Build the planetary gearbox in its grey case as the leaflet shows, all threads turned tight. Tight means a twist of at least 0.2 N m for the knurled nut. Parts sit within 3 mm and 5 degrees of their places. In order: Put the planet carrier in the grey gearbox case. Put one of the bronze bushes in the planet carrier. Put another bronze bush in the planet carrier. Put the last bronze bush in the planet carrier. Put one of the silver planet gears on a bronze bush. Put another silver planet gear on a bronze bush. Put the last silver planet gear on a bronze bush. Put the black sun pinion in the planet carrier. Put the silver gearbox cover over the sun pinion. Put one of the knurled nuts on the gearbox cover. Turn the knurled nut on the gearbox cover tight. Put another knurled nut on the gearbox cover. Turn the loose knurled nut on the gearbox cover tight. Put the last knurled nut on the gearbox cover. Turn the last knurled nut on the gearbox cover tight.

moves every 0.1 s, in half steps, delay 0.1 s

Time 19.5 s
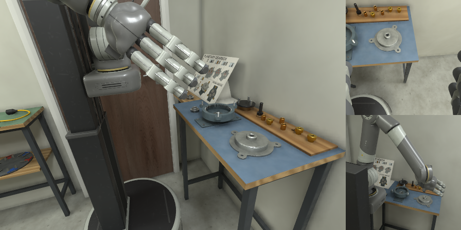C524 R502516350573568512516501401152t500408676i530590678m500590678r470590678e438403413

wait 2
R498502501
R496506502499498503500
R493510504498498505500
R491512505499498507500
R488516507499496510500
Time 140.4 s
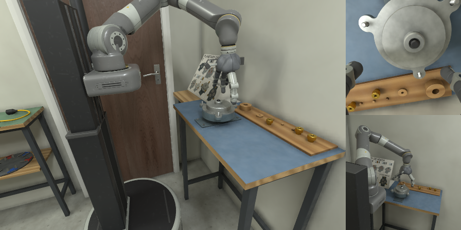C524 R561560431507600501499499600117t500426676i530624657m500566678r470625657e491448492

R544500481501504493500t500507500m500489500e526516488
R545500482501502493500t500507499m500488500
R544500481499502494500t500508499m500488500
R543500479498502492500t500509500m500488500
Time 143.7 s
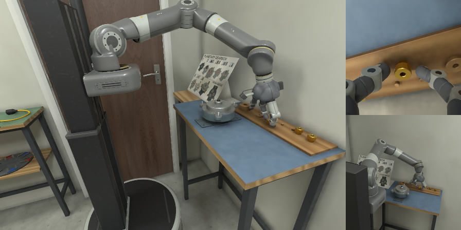C524 R599585414526597498507500600037t500468676i530625657m500529678r470625657e518473475

Rt500504499i500499501m500495499r500499501
Rt500503500i500499500m500497500r500499500
Rt500505500m500495500
Ri500501499r500501499
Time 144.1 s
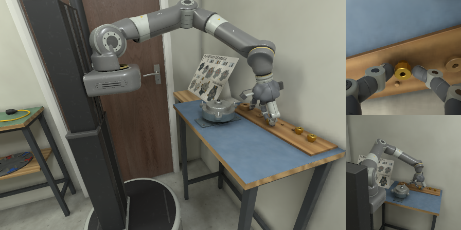C524 R599585414526597498507500600025t500474676i530621660m500523678r470621660e517473475

Rt500501500m500499500
Rt500503499i500504497m500495498r500503497
Rt500506497i500499501m500490496r500499501
Rt500508497i500493505m500487495r500494505
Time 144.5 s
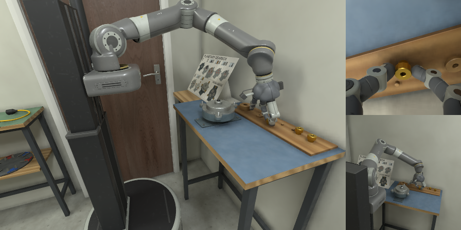C524 R599585414526597498507500600022t500476676i530622659m500522678r470620661e517473475

R500498500i500491507r500492506
R500484500t500508498i500492506m500487496r500492506
R500466500i500492505r500493505
R498448501i500492505r500493505
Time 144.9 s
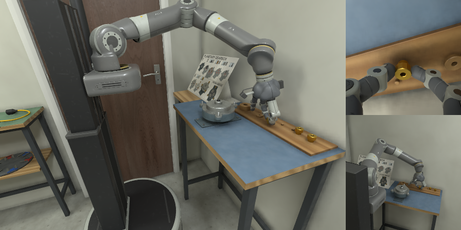C524 R599582414526597498507500600021t500476676i530612667m500521678r470611668e517471476

R495434503t500508497i500492505r500494504e482466510
R485422506i500492505r500497502e472454515
R474416514500502500500i500492505e461446521
R453424526500506500500e448444535
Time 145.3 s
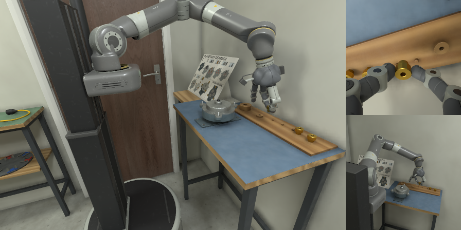C524 R596565416526596498508500600021t500476676i530602673m500521678r470606671e510461479

R434440538501512502500e437450548
R422462545501516502500
R415482549498518501500
R412494548498518501500
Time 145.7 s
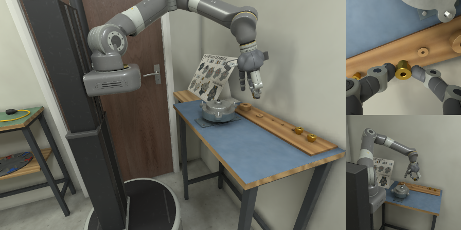C524 R580556425526596495519500598021t500476676i530599675m500521678r470606671e495451491

R410500549501516502500
R413502550501516502500
R412500548499516503500e412490548
R411500551499516503500e409494545
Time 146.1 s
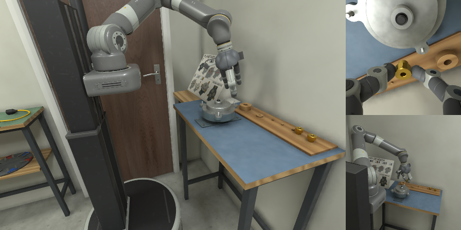C524 R560556436525596492531500595021t500476676i530599675m500521678r470606671e476447502

R411500551498516501500e405492538
R412500548500514500500e403492530
R416502546501514502500
R427506542499514503500
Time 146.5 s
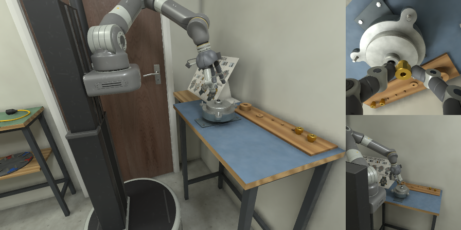C524 R540556448524596489542499591021t500476675i530599675m500521678r470606671e454445509

R443512533499512503500
R465524519501506502500
R486532508
R496522502
